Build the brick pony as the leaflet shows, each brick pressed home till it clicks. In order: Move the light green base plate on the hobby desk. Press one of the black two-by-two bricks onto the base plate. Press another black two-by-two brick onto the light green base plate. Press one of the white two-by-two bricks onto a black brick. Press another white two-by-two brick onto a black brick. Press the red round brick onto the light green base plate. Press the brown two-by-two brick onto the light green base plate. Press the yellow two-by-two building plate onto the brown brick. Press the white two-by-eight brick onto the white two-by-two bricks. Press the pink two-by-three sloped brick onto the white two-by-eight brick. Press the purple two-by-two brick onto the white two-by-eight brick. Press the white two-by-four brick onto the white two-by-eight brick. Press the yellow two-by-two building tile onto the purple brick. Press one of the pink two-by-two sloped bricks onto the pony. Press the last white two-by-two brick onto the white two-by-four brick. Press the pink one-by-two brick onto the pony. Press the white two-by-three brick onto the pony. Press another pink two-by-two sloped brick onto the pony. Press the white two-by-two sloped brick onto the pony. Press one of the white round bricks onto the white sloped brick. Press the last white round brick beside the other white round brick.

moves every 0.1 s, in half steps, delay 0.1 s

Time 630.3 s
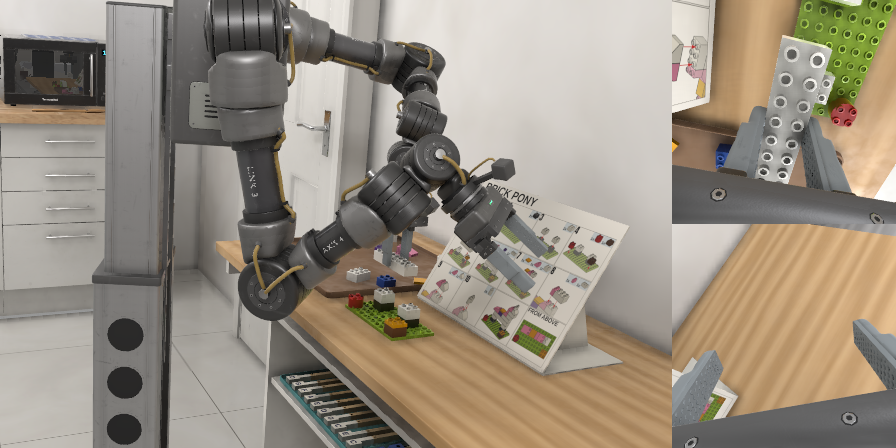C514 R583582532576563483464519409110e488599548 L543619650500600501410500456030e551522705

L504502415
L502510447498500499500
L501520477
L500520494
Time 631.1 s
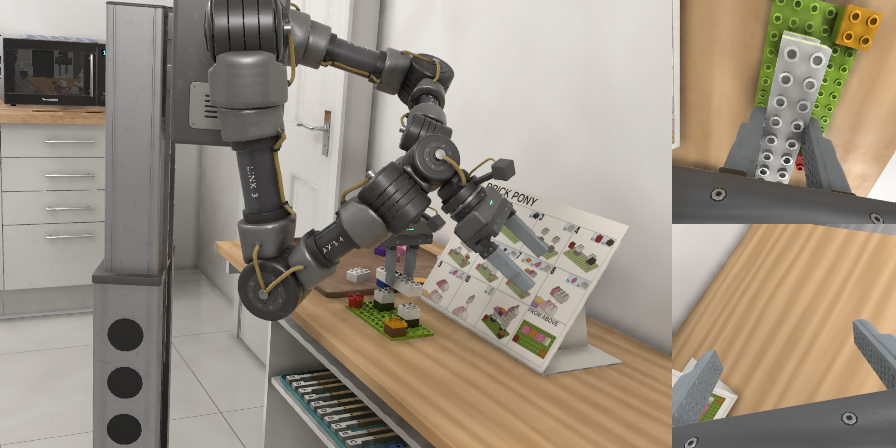C514 R583582532576563483464519409110e488599549 L544624635500600500410500456030e554527688

hold
L500512500
L500524500
L498528499
L498522499
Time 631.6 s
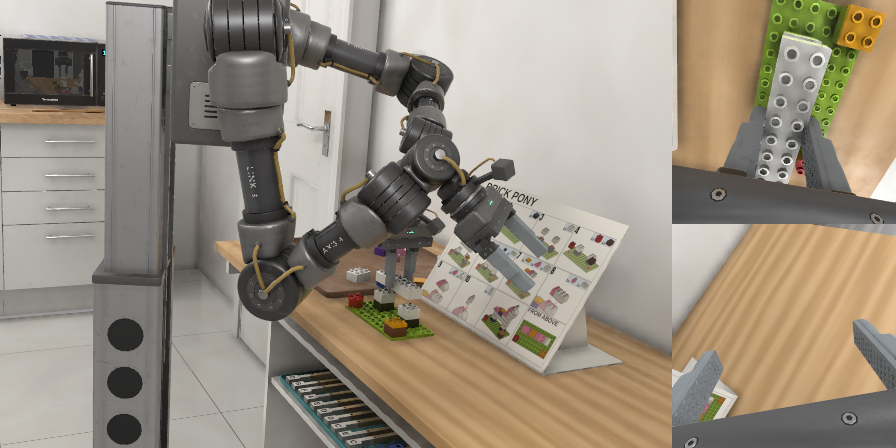C514 R583582532576563483464519409110e488599549 L544626635500600500410500456030e553529688

L500514500
L500510500
L500514500
L500518500
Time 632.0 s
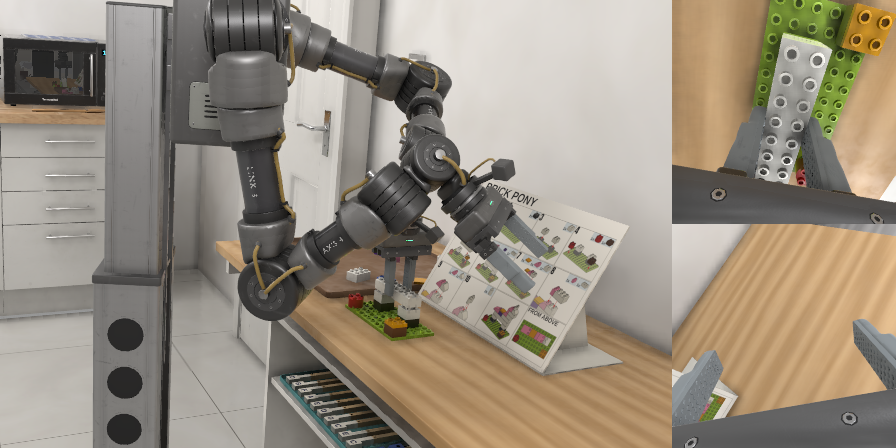C514 R583582532576563483464519409110e488599549 L544629635500600500410500456030e552532688

L500522500
L500526500
hold
hold
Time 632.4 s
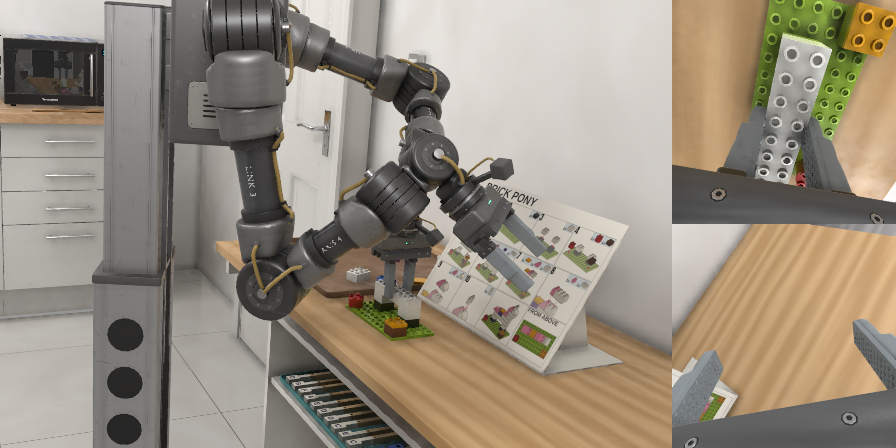C514 R582582532576562483464519409110e488599548 L544630635500600500410500456030e552533687

L500512500
L500504500
L500502500
hold
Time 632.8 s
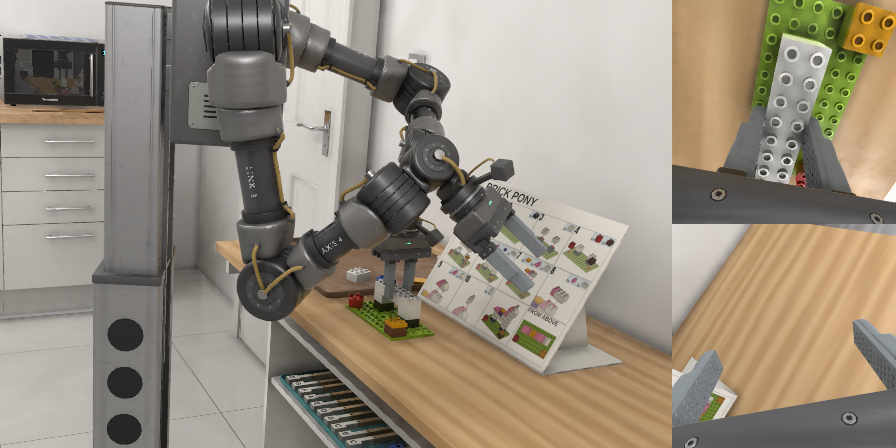C514 R582582532576563483464519409110e488599548 L544630635500600500410500456030e552533687

hold
L500500500500500500510
L500500500500500500508
hold
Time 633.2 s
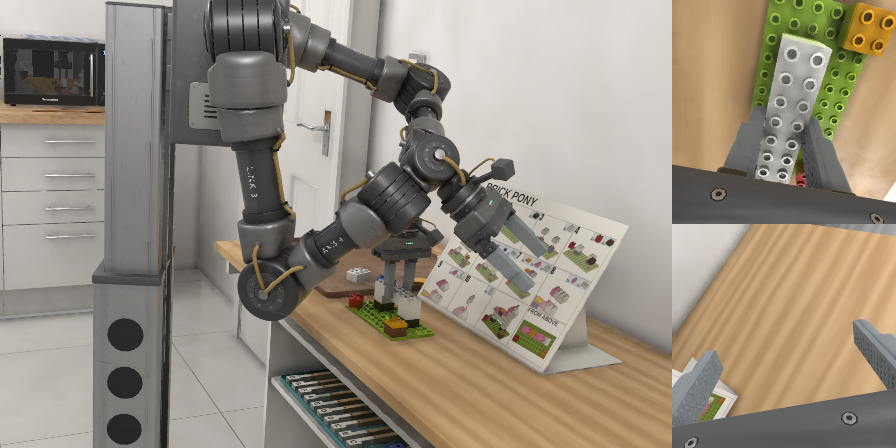C514 R583582532576563483464519409110e488599549 L544630635500600500410500456031e552533687

hold
L498498499
L498482499
L500462504500496500500
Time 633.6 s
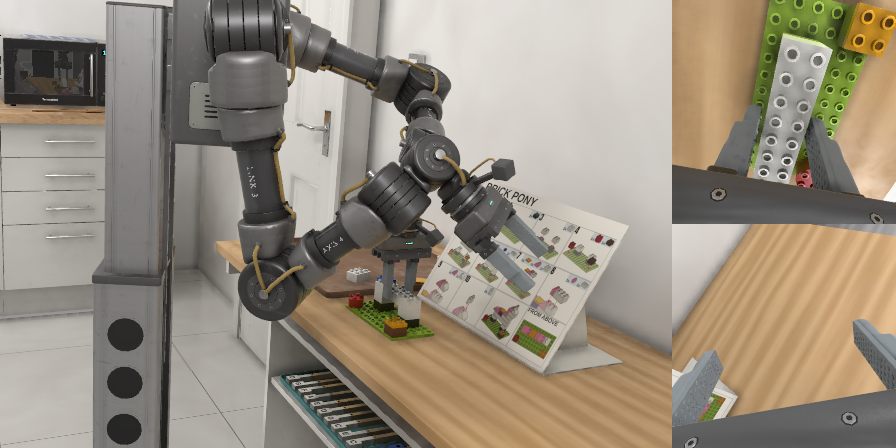C514 R583582532576563483464519409110e488599549 L544630635500600500410500456038e552533687

L504450523500482500500
L504450543500464500503
L507466563500448500500
L508488575499440502500e484486576
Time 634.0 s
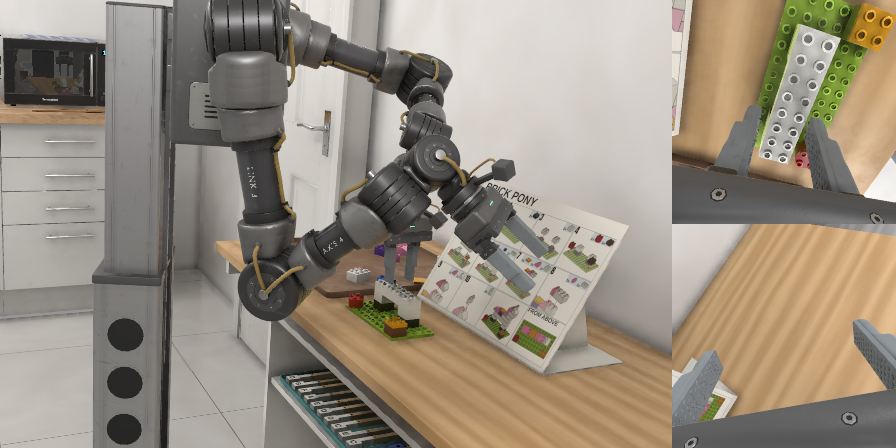C514 R583582532576563483464519409110e488599549 L545622638500600500417500445038e553527693

L509500579499436502500
L509502579500436500500
L509502579500436500500
L509502579502436501500
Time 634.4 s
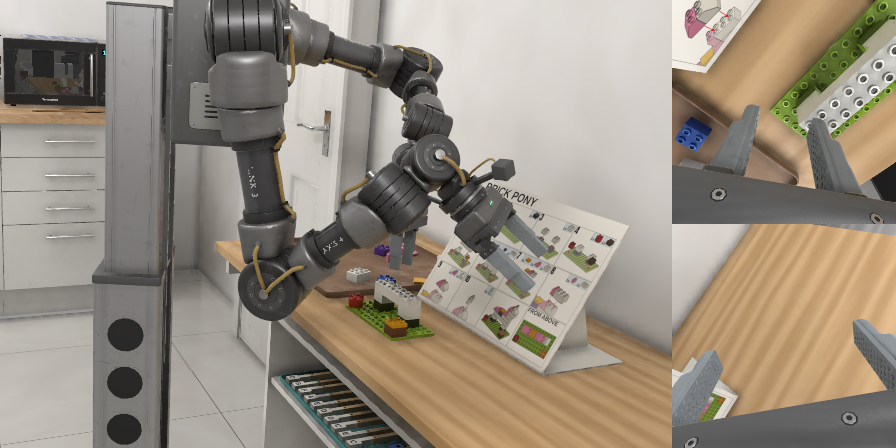C514 R583582532576563483464519409110e488599549 L547620654500600500449500414041e549525709

L509504579502436501500
L509504577500436500503
L509506577500434500500
L508506577500436500500
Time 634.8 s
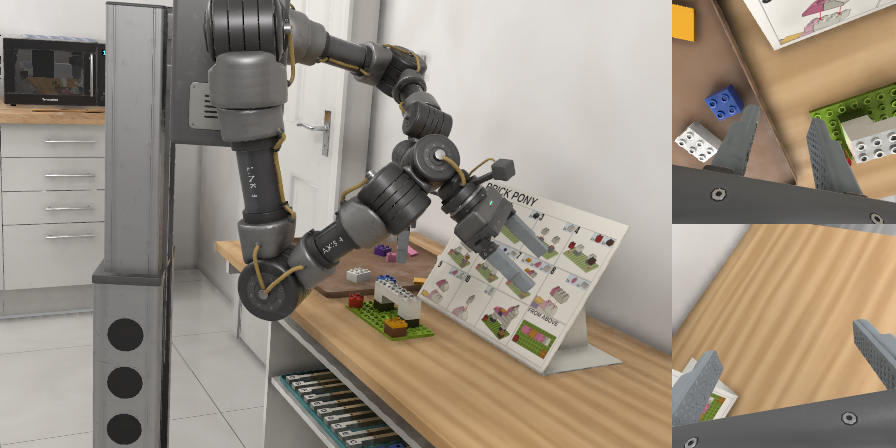C514 R583582532576563483464519409110e488599549 L549621671500600500493500400044e541525725

L507508578501436498500e457494558
L509510579501436498500
L509510579502436501500
L509510579500436500500
